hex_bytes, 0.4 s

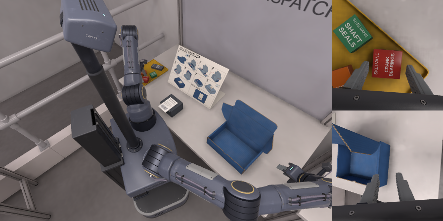R 440 831 254, -8 81 57, 68 47 -57, 30. L -277 994 1084, 25 97 -7, -23 0 -97, 68. Base. Camera 1831, -7 80 59, 100 9 0

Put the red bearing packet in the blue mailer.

800800800800800800BA27D18028A480080080061F800800800
